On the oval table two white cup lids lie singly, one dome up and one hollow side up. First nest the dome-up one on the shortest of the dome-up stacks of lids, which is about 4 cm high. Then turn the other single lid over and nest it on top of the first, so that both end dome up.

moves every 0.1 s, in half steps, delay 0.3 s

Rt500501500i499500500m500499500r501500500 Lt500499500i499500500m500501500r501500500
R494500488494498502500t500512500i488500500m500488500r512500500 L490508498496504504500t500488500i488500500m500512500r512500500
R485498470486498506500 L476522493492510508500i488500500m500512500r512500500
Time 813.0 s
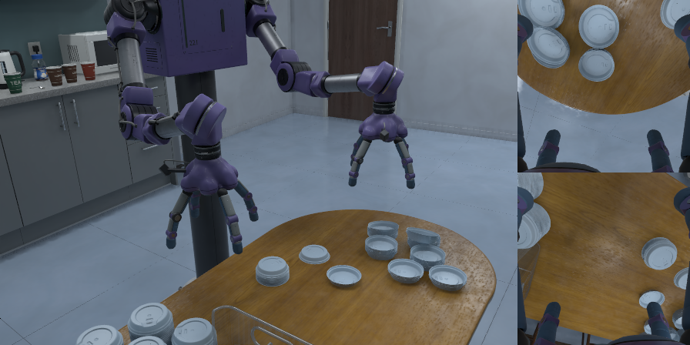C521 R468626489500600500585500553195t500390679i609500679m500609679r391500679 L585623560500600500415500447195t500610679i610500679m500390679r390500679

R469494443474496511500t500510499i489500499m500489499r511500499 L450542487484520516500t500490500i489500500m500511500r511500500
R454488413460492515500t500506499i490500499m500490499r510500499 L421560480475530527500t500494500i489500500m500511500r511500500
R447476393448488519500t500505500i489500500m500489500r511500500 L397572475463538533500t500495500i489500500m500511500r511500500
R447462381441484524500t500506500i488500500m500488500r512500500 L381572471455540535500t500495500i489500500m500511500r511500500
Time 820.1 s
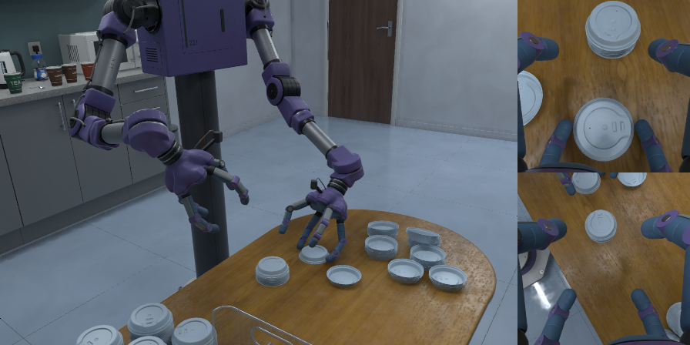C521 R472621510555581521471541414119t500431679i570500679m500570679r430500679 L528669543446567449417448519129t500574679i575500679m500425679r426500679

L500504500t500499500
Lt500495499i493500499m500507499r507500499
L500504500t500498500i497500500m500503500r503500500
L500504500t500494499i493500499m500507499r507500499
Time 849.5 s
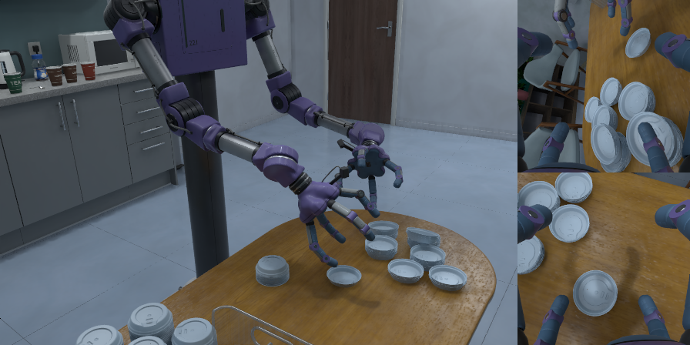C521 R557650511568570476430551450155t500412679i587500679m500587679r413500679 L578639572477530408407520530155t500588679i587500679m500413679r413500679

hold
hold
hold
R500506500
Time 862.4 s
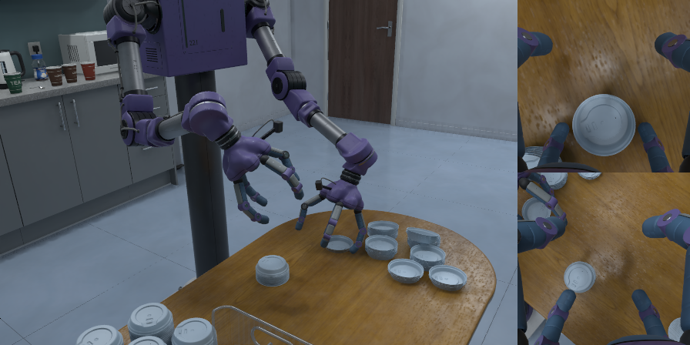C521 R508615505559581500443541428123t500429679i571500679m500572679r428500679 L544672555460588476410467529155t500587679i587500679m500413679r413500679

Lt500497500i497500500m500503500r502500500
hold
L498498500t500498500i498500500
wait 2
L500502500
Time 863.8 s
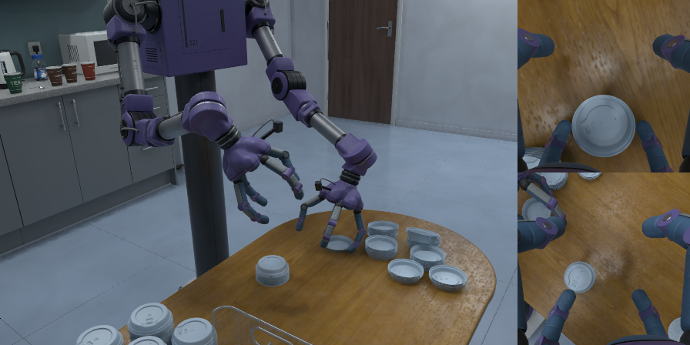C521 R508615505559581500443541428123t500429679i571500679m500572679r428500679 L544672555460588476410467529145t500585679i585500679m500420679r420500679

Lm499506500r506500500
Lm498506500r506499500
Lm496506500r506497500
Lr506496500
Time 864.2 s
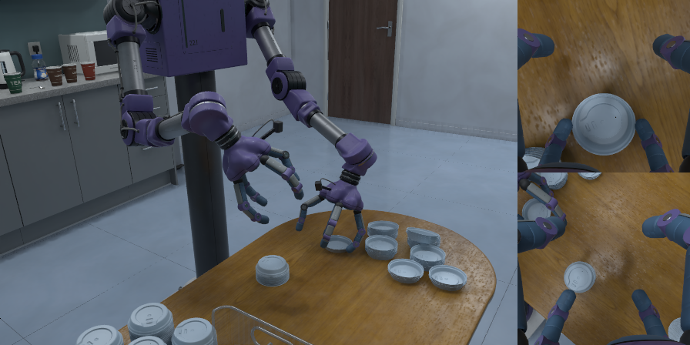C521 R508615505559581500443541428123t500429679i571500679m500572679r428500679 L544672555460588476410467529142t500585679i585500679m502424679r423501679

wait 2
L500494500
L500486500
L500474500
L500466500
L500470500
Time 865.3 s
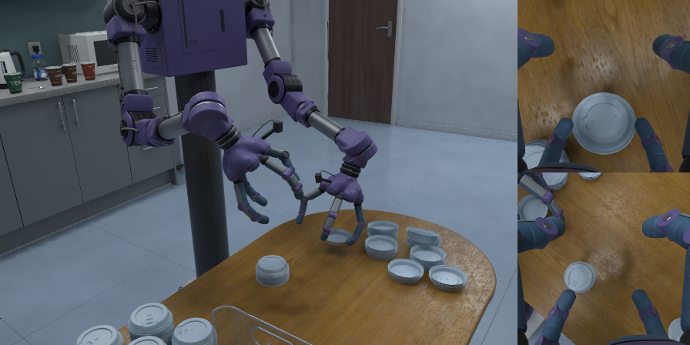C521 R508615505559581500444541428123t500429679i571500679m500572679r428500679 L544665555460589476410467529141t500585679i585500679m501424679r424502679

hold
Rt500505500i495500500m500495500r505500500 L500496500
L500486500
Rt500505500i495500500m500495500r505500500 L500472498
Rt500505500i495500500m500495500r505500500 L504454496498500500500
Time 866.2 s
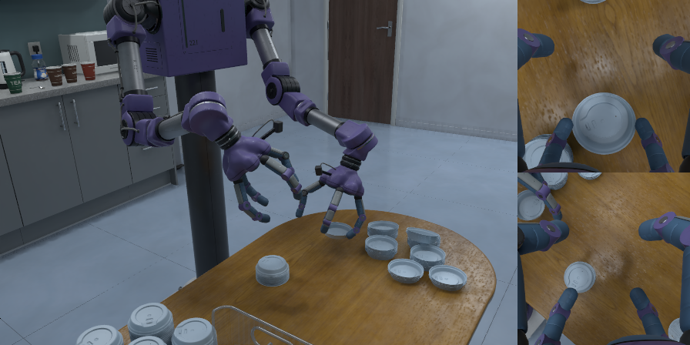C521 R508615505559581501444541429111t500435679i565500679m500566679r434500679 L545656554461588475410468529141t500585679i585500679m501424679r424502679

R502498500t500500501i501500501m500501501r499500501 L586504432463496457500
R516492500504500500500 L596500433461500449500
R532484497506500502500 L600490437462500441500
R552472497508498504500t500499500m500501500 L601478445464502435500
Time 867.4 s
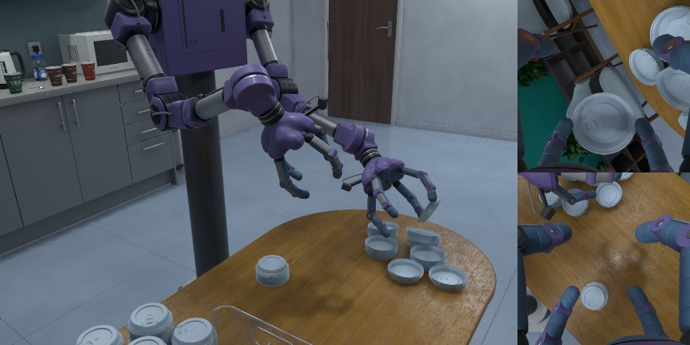C521 R535597508552584518447548430106t500437679i562500679m500563679r437500679 L598634521543546423449583521141t500585679i585500679m501424679r424502679

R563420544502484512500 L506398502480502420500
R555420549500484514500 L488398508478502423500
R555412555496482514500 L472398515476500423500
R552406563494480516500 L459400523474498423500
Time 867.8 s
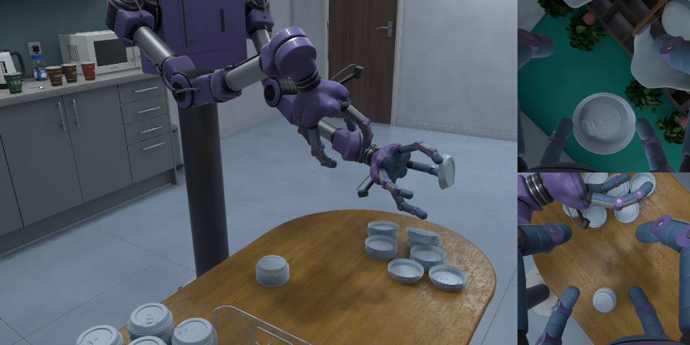C521 R551580517543587526451546426106t500437679i562500679m500563679r437500679 L605611518555505417503600509141t500585679i585500679m501424679r424502679

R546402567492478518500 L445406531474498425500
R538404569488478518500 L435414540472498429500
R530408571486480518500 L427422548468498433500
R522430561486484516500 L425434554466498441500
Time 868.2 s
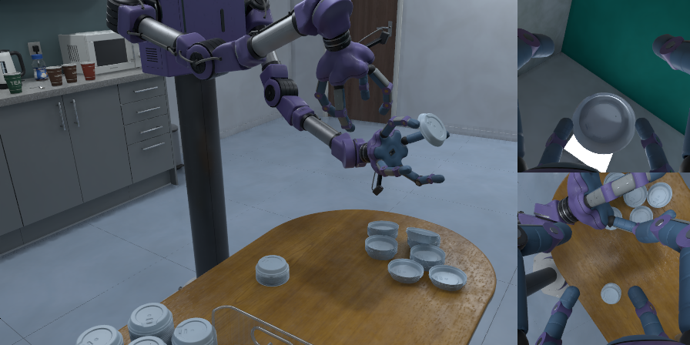C521 R561562529528592529457539418106t500437679i562500679m500563679r437500679 L599588522547462420556583494141t500585679i585500679m501424679r424502679

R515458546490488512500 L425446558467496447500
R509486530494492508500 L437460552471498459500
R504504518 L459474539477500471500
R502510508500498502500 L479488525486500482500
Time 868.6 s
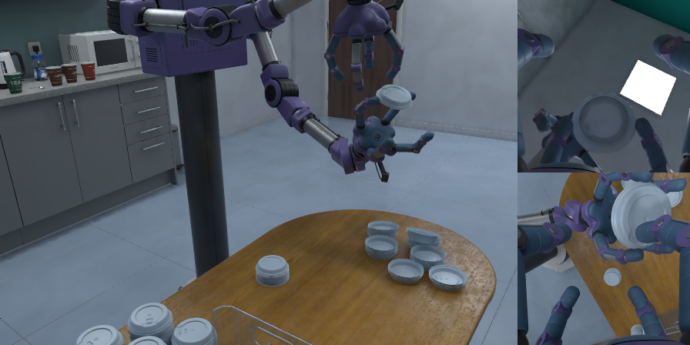C521 R567545543513597522465525410106t500437679i562500679m500563679r437500679 L583571532524430433587547482141t500585679i585500679m501424679r424502679

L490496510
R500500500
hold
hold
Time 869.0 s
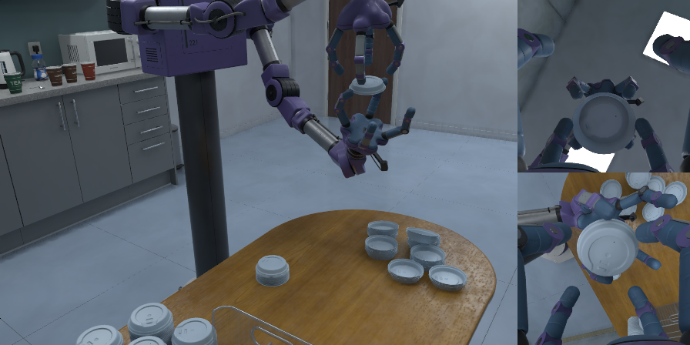C521 R567545546509597521467523408106t500437679i562500679m500563679r437500679 L574566540511419443594528479141t500585679i585500679m501424679r424502679

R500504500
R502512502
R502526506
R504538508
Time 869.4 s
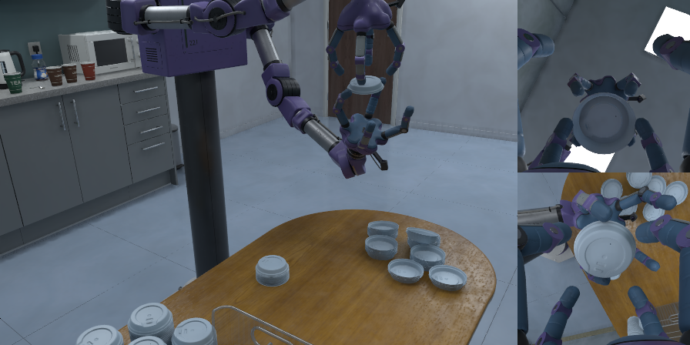C521 R567545546509597521467523408106t500437679i562500679m500563679r437500679 L574566540510418443594527478141t500585679i585500679m501424679r424502679

R504542508
R504540508
R502530506
R502520504
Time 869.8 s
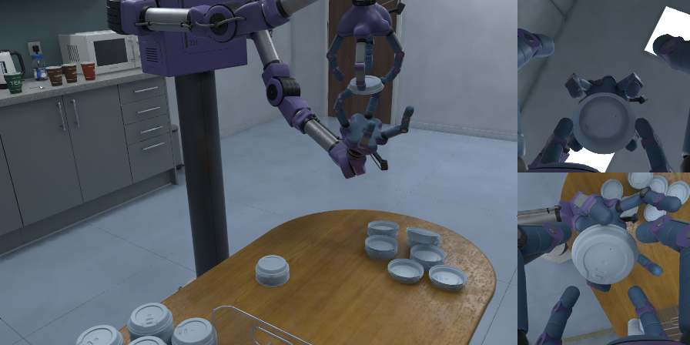C521 R568551547509597521467523408106t500437679i562500679m500563679r437500679 L574566540510418443594527478141t500585679i585500679m501424679r424502679

R500510502
hold
R500500500
hold
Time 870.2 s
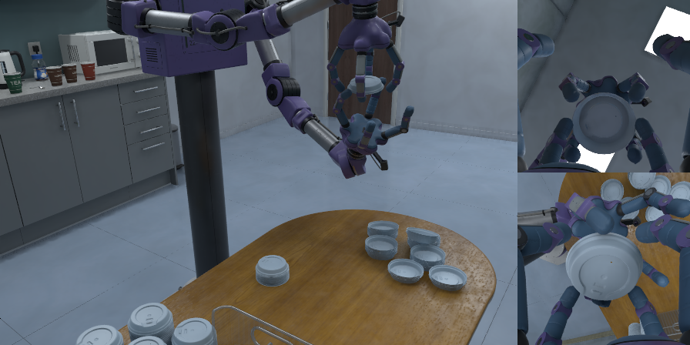C521 R569557548509597521467523408106t500437679i562500679m500563679r437500679 L574566540510418443594527478141t500585679i585500679m501424679r424502679

Rt500502500i498500500m500499500r501500500
R500502500t500505500i495500500m500495500r505500500
R500506502t500505500
R502510502t500505500i495500500m500495500r505500500
R502512502t500503499i496500499r503500499
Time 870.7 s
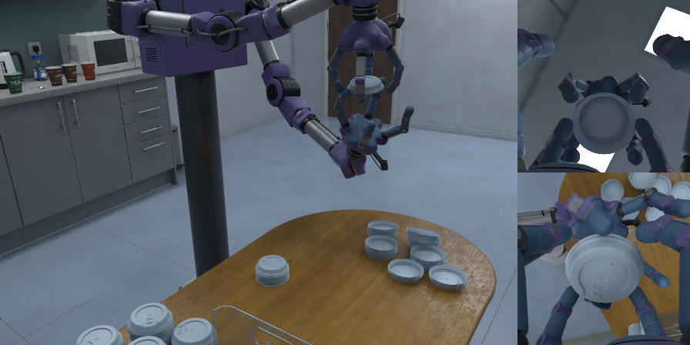C521 R568557548509597521467523408103t500439679i561500679m500562679r438500679 L574566540510418443594527478141t500585679i585500679m501424679r424502679

R500510502t500506498i491500498m500492498r508500498
Rt500503499i496500499m500497499r504500499
Rt500499500i501500500m500500501r500500501
Rt500498501i504500501m500502501
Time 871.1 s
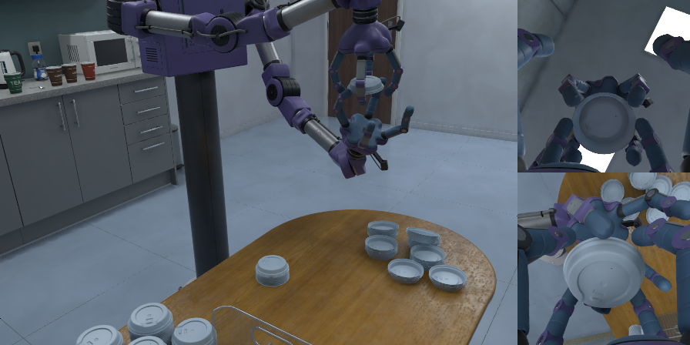C521 R569559549509597521467523408092t500445678i555500678m500556679r444500678 L574566540510418443594527478141t500585679i585500679m501424679r424502679

Rt500499501i500500501m500500501r500500501
R500504500t500504501i496500501m500495500r505500500
R500508502i495500500
R502512502t500505500i495500500m500495500r506500500
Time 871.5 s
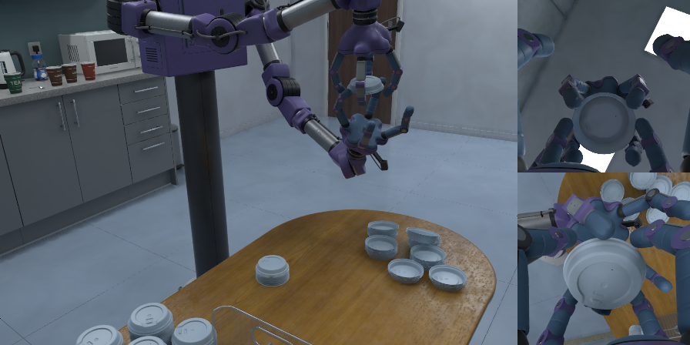C521 R569559549509597521467523408091t500445679i555500679m500555679r445500679 L574566540510418443594527478141t500585679i585500679m501424679r424502679

R502510502t500502499i497500499r502500499
R500508502t500505498i493500498m500493498r507500498
R500506502t500501500i499500500m500499500r501500500
Rt500503500i496500499m500495499r505500499
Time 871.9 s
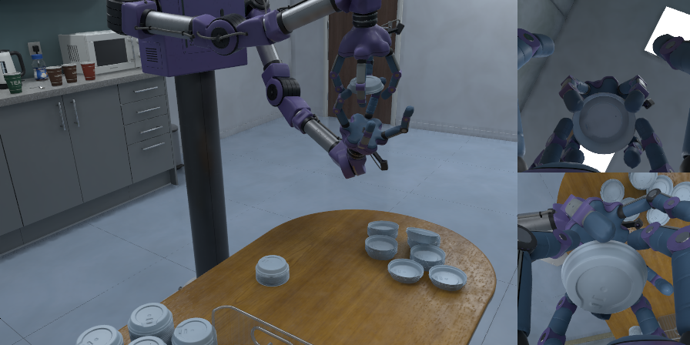C521 R569562549509597521467523408080t500450679i549500679m500550679r451500679 L574566540510418443594527478141t500585679i585500679m501424679r424502679

Rt500505499i493500498m500493498r508500498
R500500500t500499500i501500500m500500501r499500500
Rt500499501i503500501m500503501r496500501
Ri505500502r494500502
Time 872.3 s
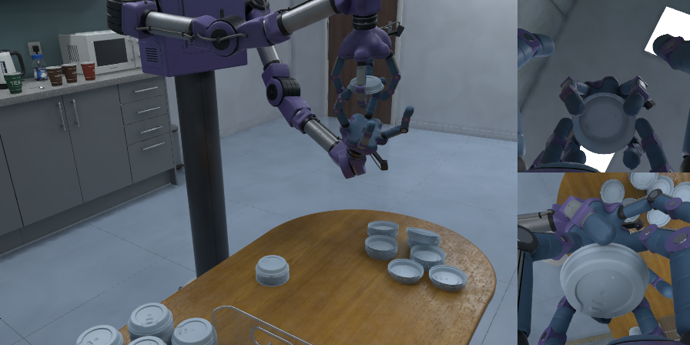C521 R569562550509597521467523408071t500454678i544500677m500544678r456500677 L574566540510418443594527478141t500585679i585500679m501424679r424502679

Lm498502500r503498500
Lm500499500r499500500
Lt500503500i503500500m500497500r497500500
Lt500505500i505500500m500496500r495500500
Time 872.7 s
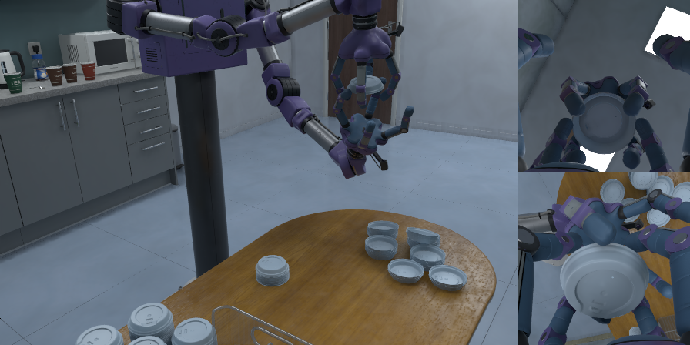C521 R569562550509597521467523408075t500453679i547500679m500547679r452500679 L574566540510418443594527478141t500585679i585500679m501424679r424502679

Lt500507500i508500500m499486500r487499500
Lt500504500i503500500m499488500
Lt500501500r492498500
Lt500499500m499498500
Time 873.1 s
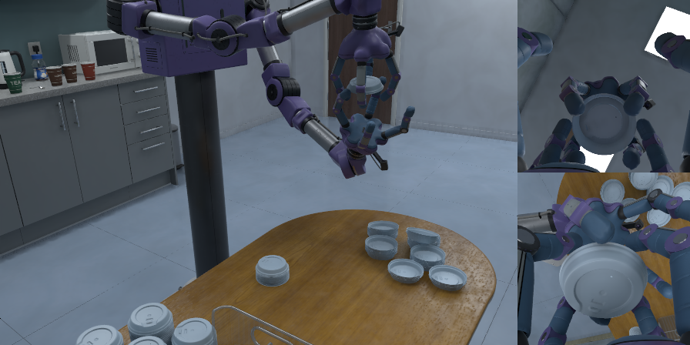C521 R569562550509597521467523408075t500453679i547500679m500547679r452500679 L574566540510418443594527478151t500590679i590500679m501418679r418502679

Li499500500r500499500
hold
hold
hold
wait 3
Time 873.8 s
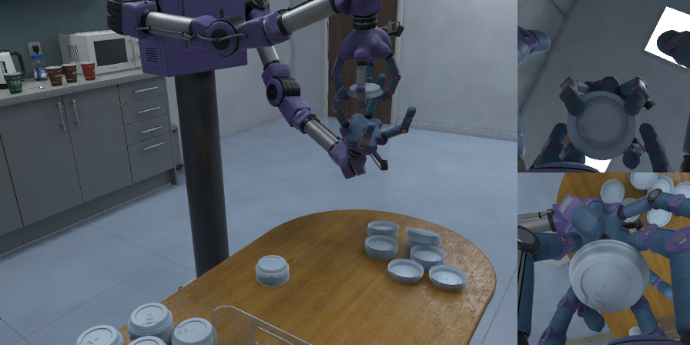C521 R569562550509597521467523408075t500453679i547500679m500547679r452500679 L574566540510418443594527478160t500590679i590500679m500410679r410500679

hold
L500508506
L498520514
L497532522
L495540528
L497548536
L503552542500500498500
R500504498 L521540547502496494500
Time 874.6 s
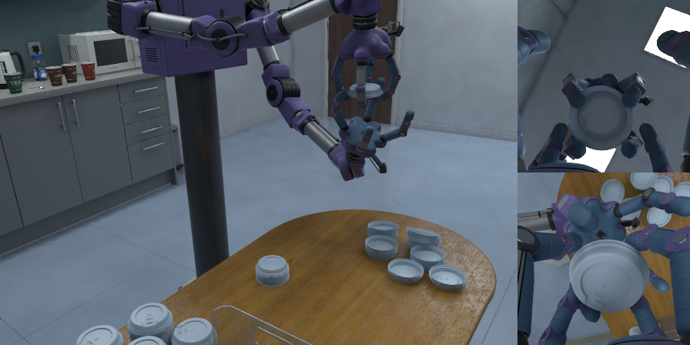C521 R569562550509597521467523408075t500453679i547500679m500547679r452500679 L574571543510418443594527478160t500590679i590500679m500410679r410500679

R498510496 L545520553504494490500
R492520490500500498500 L566498560508490486500
R488532484 L584478564510488482500
R481548474500500498500 L586468566509488480500
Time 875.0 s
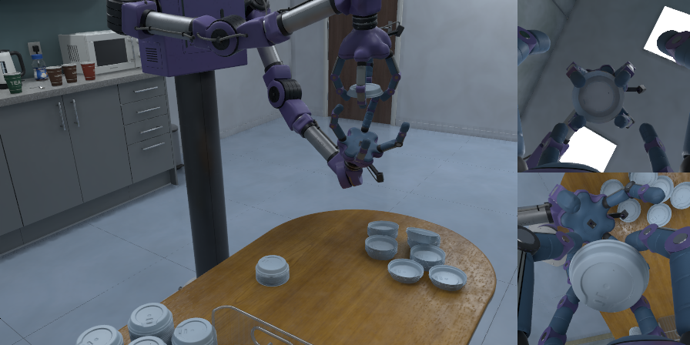C521 R569563549509597521467523408075t500453679i547500679m500547679r452500679 L576580553509419442595525480160t500590679i590500679m500410679r410500679

R475562469 L580464564507490480500
R469574465500498498500 L561468554508492484500
R465580463 L541476537506492488500
R463580465498500498500 L523488519
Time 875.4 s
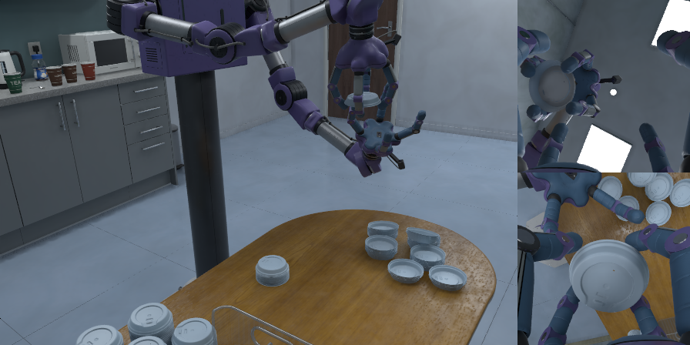C521 R566571545510597521467523408075t500453679i547500679m500547679r452500679 L593576566503422437599512489160t500590679i590500679m500410679r410500679

R463574469498500498500 L508494508
R461572471498498498500
R457576469496498498500
R451580469496498500500 L500500498
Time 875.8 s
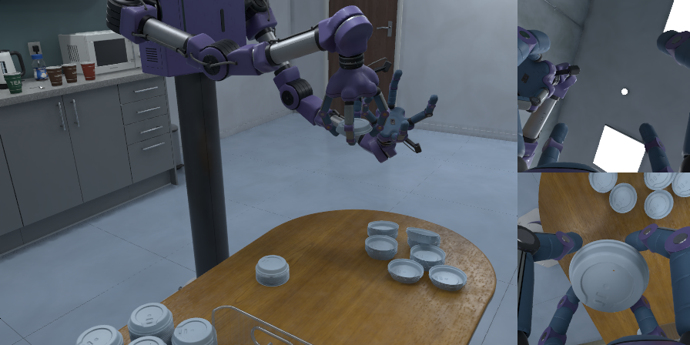C521 R558588538511597521468523408075t500453679i547500679m500547679r452500679 L601572573500424435600505494160t500590679i590500679m500410679r410500679

R447580473496498500500
R445580473494498500500
R443578475494496502500
R441576478494496502500
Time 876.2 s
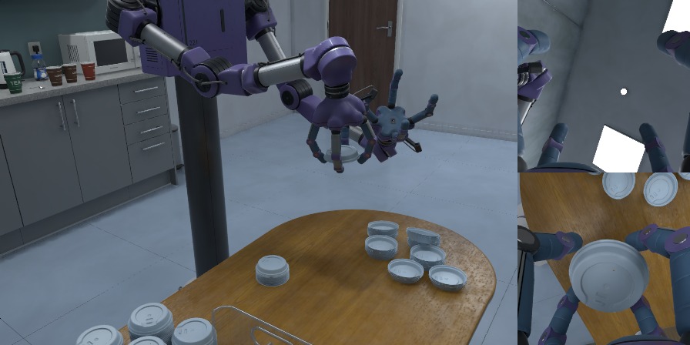C521 R549604531512597519470522407075t500453679i547500679m500547679r452500679 L601571573500424435600505494160t500590679i590500679m500410679r410500679

R437576480492496502500
R436574482492496502500
R434572482492496504500
R432570484492494504500
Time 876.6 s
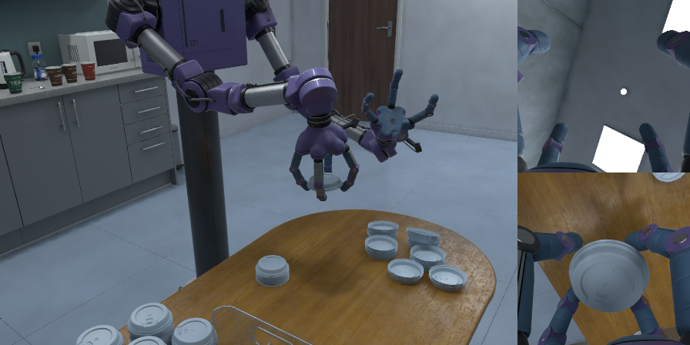C521 R536621526511598515472518406075t500453679i547500679m500547679r452500679 L601572573500424435600505494160t500590679i590500679m500410679r410500679

R430568486492494504500
R432562488492494504500
R436556490492494504500
R436552492492494504500
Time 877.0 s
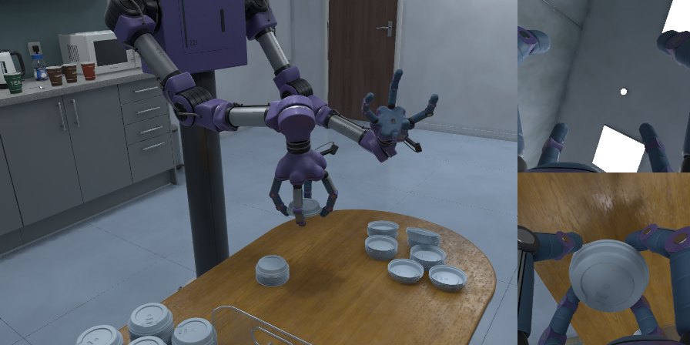C521 R522637522508599510476511404075t500453679i547500679m500547679r452500679 L601571573500424435600505494160t500590679i590500679m500410679r410500679

R432554492492492506500
R436550494492492506500
R446540495494494506500
R458528497496496504500
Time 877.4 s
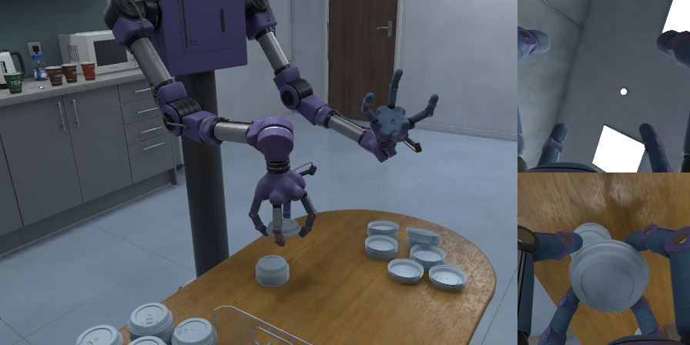C521 R507649519504600504480505402075t500453679i547500679m500547679r452500679 L601572573500424435600505494160t500590679i590500679m500410679r410500679

R474518499496496502500
R486510500
R494504500
hold
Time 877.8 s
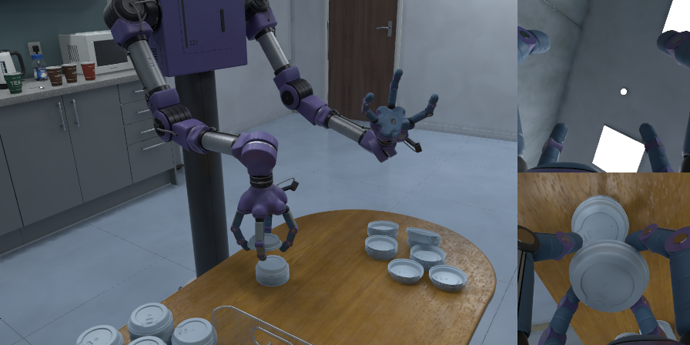C521 R496657518501600501484501401075t500453679i547500679m500547679r452500679 L601572573500424435600505494160t500590679i590500679m500410679r410500679

hold
hold
R502502502
R508508506
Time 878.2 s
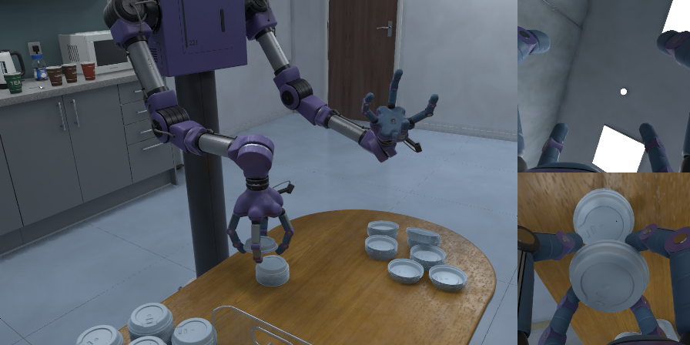C521 R495657518500600500485500401075t500453679i547500679m500547679r452500679 L601571573500424435600505494160t500590679i590500679m500410679r410500679

R514516512
R524526517
R531534521
R527536519
R514532514
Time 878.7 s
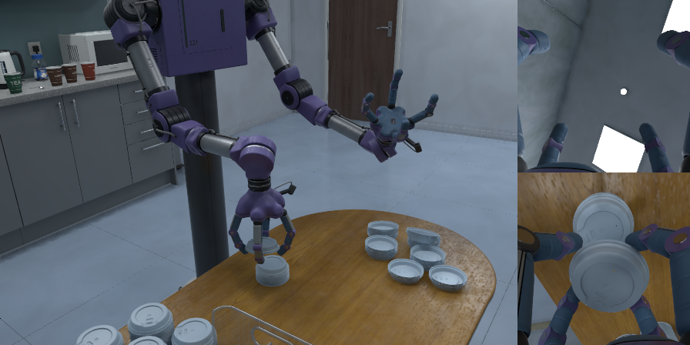C521 R497660520500600500485500401075t500453679i547500679m500547679r452500679 L601571573500424435600505494160t500590679i590500679m500410679r410500679

R506524506
R502516502
hold
R500502500
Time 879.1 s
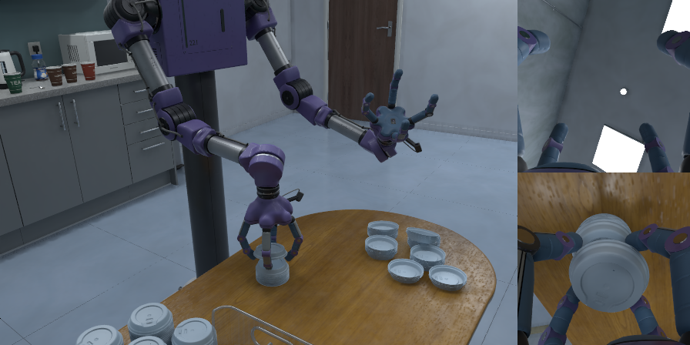C521 R502667523500600500485500401075t500453679i547500679m500547679r452500679 L601571573500424435600505494160t500590679i590500679m500410679r410500679

hold
hold
R500502500t500494500i506500500m500506500r494500500
R500506500t500485500i515500500m500516500r485500500
R500510498
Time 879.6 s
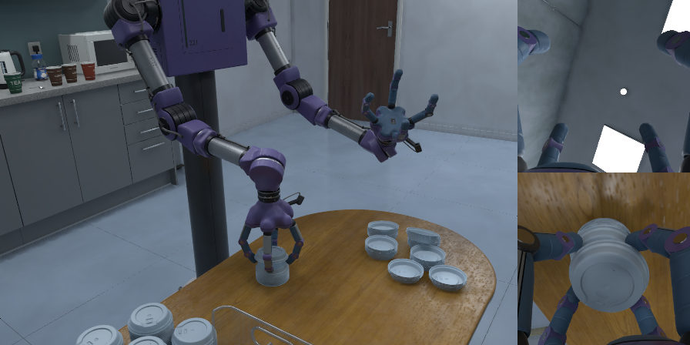C521 R502669524500600500485500401075t500453679i547500679m500547679r452500679 L601572573500424435600505494160t500590679i590500679m500410679r410500679

R500510500t500491500m500510500
R500510500
R500510500
R500512500
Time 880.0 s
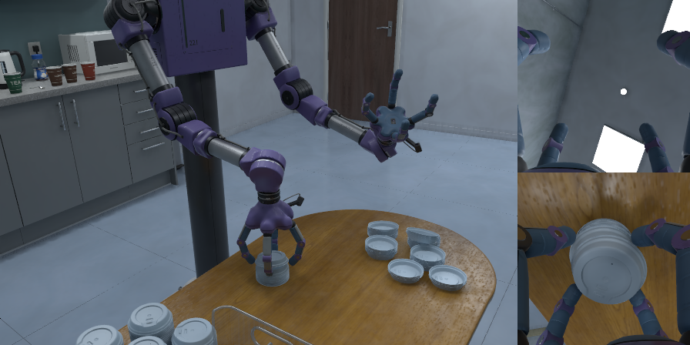C521 R502670523500600500485500401102t500439679i560500679m500561679r439500679 L601571573500424435600505494160t500590679i590500679m500410679r410500679

R500512500
hold
R500502500
hold
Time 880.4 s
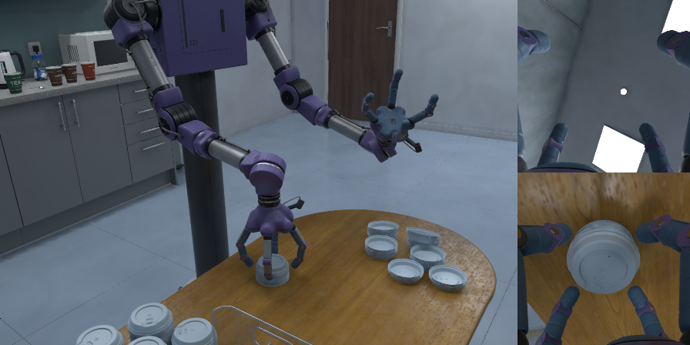C521 R502673524500600500485500401105t500438679i562500679m500562679r437500679 L601571573500424435600505494160t500590679i590500679m500410679r410500679

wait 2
R500490500t500488500i512500500m500512500r489500500
R500476500t500478500i522500500m500522500r478500500
R500456498t500480500
R498440496
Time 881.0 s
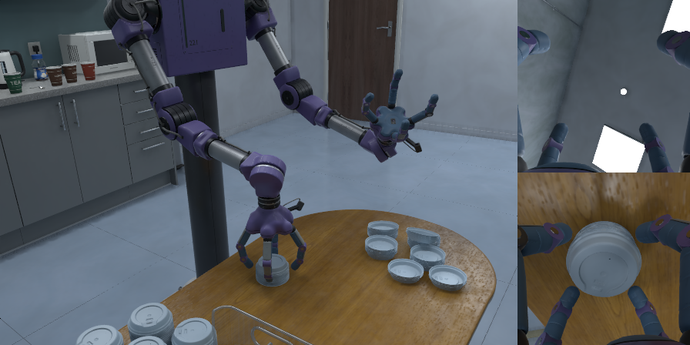C521 R502673523500600500485500401106t500437679i563500679m500563679r437500679 L601571573500424435600505494160t500590679i590500679m500410679r410500679

R492426492
R486420490i502500500m500502500
R484418486
R484422484
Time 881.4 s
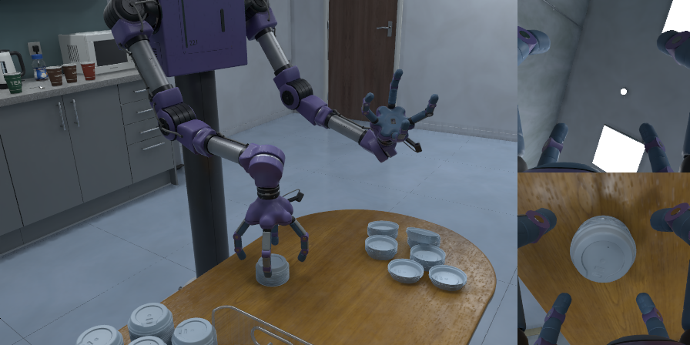C521 R502662523501600500485500401148t500416679i583500679m500583679r416500679 L601572573500424435600505494160t500590679i590500679m500410679r410500679

R486440486
R490462490
R494482494
hold
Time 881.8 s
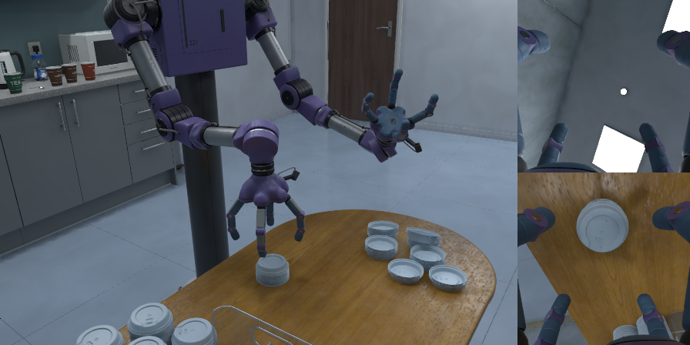C521 R498645520501600499485499401149t500415679i585500679m500585679r416500679 L601571573500424435600505494160t500590679i590500679m500410679r410500679

hold
hold
hold
hold
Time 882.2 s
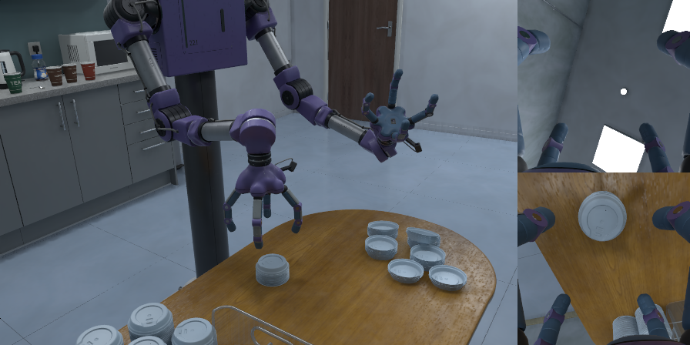C521 R497642519500600500485500401149t500415679i585500679m500585679r416500679 L601571573500424435600505494160t500590679i590500679m500410679r410500679

hold
hold
hold
hold
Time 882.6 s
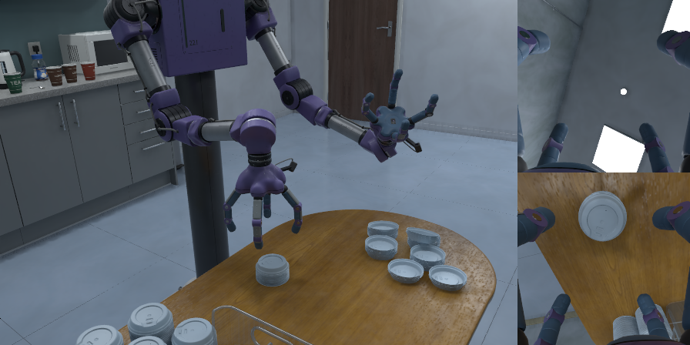C521 R497642519500600500485500401149t500415679i585500679m500585679r416500679 L601571573500424435600505494160t500590679i590500679m500410679r410500679

hold
hold
hold
hold
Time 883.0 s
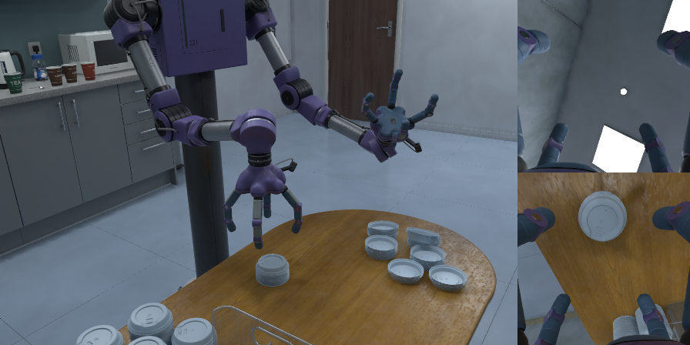C521 R497642519500600500485500401149t500415679i585500679m500585679r416500679 L601571573500424435600505494160t500590679i590500679m500410679r410500679

done
